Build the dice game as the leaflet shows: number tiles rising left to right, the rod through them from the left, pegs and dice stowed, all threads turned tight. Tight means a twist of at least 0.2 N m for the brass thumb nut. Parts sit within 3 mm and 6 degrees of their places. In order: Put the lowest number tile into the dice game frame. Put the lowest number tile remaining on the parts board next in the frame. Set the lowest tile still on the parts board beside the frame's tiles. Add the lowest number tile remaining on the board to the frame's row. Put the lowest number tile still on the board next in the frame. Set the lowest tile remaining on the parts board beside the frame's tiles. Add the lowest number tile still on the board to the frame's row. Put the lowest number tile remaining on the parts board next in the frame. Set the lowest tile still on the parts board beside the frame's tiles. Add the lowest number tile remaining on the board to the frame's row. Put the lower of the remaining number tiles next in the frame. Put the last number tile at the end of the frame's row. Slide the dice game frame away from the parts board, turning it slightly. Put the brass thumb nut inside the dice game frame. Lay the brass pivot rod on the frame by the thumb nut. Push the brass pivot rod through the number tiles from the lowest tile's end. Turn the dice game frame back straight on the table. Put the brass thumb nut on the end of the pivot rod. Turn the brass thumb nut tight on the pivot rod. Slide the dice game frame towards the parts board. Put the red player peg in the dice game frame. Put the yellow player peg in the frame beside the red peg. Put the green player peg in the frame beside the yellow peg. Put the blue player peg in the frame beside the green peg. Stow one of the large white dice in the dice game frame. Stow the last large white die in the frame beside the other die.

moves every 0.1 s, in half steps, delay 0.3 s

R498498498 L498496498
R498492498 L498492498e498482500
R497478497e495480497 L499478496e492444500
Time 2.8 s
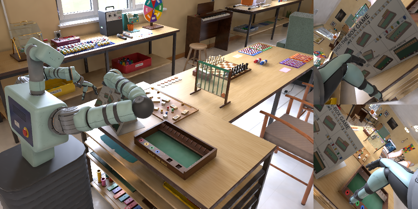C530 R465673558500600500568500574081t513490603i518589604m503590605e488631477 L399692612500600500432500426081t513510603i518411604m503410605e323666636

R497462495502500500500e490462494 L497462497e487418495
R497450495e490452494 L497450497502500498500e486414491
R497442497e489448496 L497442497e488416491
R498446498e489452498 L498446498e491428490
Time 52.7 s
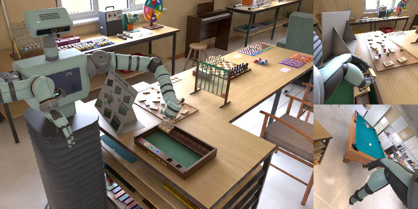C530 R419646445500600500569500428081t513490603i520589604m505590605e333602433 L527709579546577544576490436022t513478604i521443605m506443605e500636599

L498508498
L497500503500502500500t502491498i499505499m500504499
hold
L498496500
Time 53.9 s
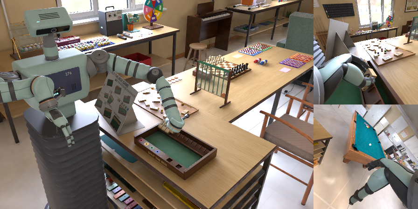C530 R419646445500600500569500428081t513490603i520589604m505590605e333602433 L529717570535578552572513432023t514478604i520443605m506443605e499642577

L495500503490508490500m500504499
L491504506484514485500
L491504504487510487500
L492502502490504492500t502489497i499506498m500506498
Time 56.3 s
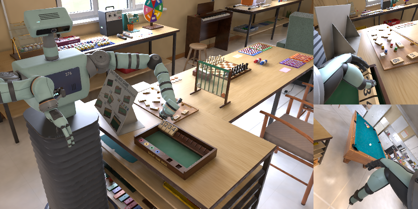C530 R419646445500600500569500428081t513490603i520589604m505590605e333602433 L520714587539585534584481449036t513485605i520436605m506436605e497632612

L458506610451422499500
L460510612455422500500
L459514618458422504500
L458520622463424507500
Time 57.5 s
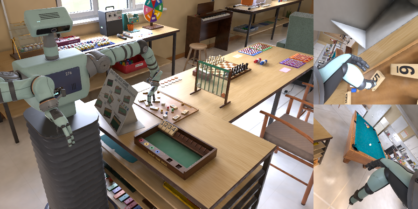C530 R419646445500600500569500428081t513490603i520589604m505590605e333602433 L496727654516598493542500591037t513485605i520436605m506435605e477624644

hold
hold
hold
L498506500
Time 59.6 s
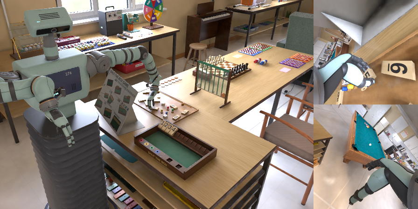C530 R419646445500600500569500428081t513490603i520589604m505590605e333602433 L495736654516599493540500592024t513479605i520442606m506442605e477633644

L508440488505510497500i499508498
L525420467513528493500
L542422443519544492500
L562440420526554490500
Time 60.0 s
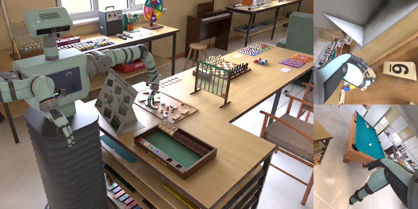C530 R419646445500600500569500428081t513490603i520589604m505590605e333602433 L495732654516599493540500592022t513477604i520442606m506442605e477629644

L575454407531562491500
L580460404535566492500
L578466404539570493500
L573468399544572494500
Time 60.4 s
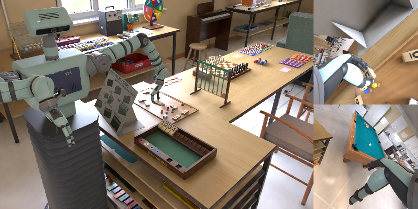C530 R419646445500600500569500428081t513490603i520589604m505590605e333602433 L505718643521598502565484575022t513478604i520443605m506443605e478610639

L561472392549570497500
L547480383551568500500
L532488374552566502500t502487496i500506499m499505498
L519494366553564506500
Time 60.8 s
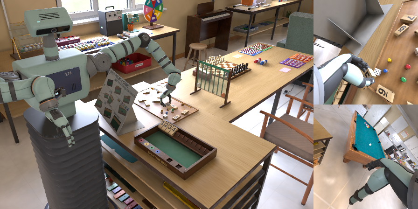C530 R419646445500600500569500428081t513490603i520589604m505590605e333602433 L522711622531594516591466524022t513478604i520443605m506443605e482611635

L508498367551558509500
L504498368547552510500
L501504381543544509500
L500514402535534508500
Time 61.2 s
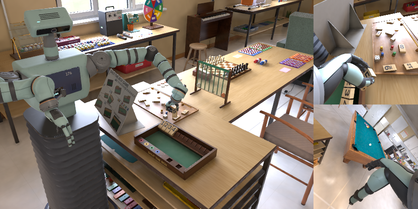C530 R419646445500600500569500428081t513490603i520589604m505590605e333602433 L531708596540586532589472464022t513478604i520443605m505443605e495628618

L500522428524522507500e496522384
L499528459513512503500e490518422
L498522484504506501500
hold
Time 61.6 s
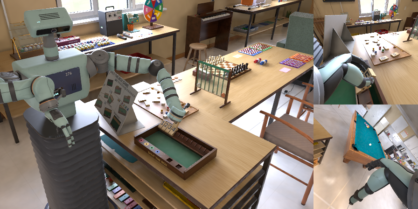C530 R419646445500600500569500428081t513490603i520589604m505590605e333602433 L533710570547577543572495431022t513477604i520442606m505442605e501636587

hold
hold
L498498500
L502506500508496506500
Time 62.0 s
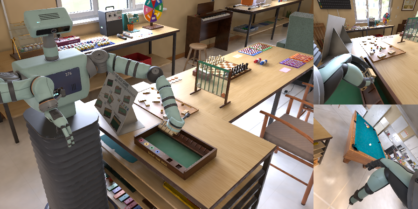C530 R419646445500600500569500428081t513490603i520589604m505590605e333602433 L533714565548575545568500427022t513477604i520442606m505442605e500639576

L508518498519486518500
L509518494519484520500
L505512495510492510500
L502506498502498502500i499508498m500506498
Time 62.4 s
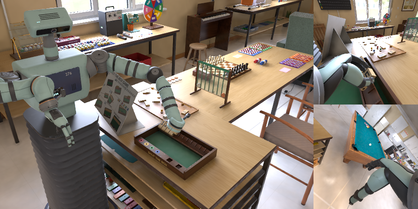C530 R419646445500600500569500428081t513490603i520589604m505590605e333602433 L533715565546575547569503428022t513477604i520442606m505442605e499640574

L502500500
L498500502495504497500
L494502508487510489500
L491502506484512485500
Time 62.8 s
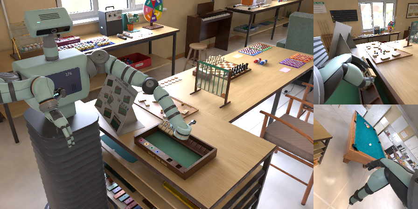C530 R419646445500600500569500428081t513490603i520589604m505590605e333602433 L535719564534574558574516435022t513477604i520443606m505442605e493649562

L491502504487510489500
L492502502
L496500501498500498500
hold
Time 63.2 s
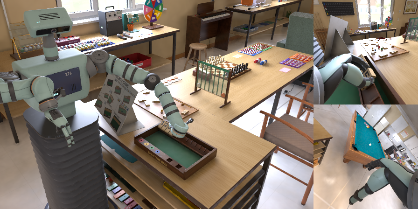C530 R419646445500600500569500428081t513490603i520589604m505590605e333602433 L534720565543576550570507429022t513477604i520443605m506442605e497645570

hold
L496496501
hold
hold
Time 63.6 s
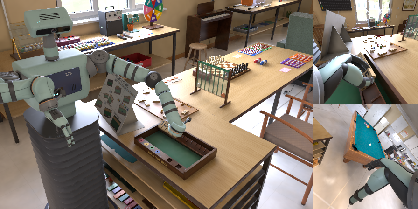C530 R419646445500600500569500428081t513490603i520589604m505590605e333602433 L534721565546576547569503428022t513477604i520443605m506442605e498644572

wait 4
Lt501493499i499504499m500504499
L496496501t500499500i500501500m500501500
L496494501t500501500i500499500m500499500
L496494501t500501500i500498500m500498500
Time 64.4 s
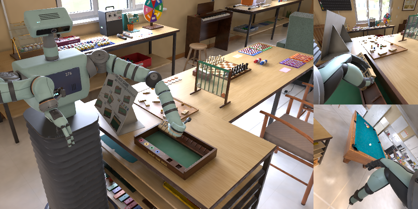C530 R419646445500600500569500428081t513490603i520589604m505590605e333602433 L534721565546576547569503428022t513477604i520443605m506442605e498644572

L496494501t500501500i500497500m500497500
L496492501t500502500i500497500m500497500
L490480502t500505500i500495500m500496500
L482466512496498499500t500505500
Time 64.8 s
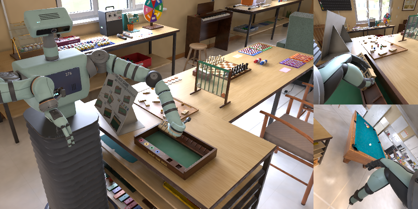C530 R419646445500600500569500428081t513490603i520589604m505590605e333602433 L533720564546576547569503428026t513480604i520441606m506441605e498644572

L470468550488492501500
L459476589480486501500
L454484613474480502500
L454490623472478502500
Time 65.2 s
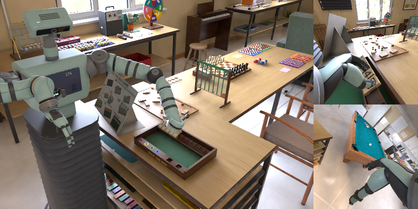C530 R419646445500600500569500428081t513490603i520589604m505590605e333602433 L531716566545577545570500429035t513484604i520436606m506437605e499640576

L455494625468474503500
L454496623466470504500
L452498622466470506500
L450500620465468508500
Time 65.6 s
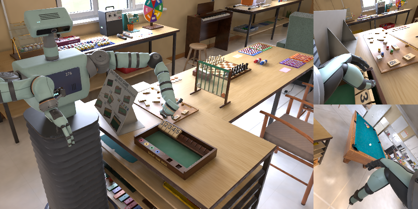C530 R419646445500600500569500428081t513490603i520589604m505590605e333602433 L521714591539585535579488440036t513485604i520435606m506436605e499630606

L447506619463466510500
L447508619466466512500
L448508621468466513500
L448508623468466513500
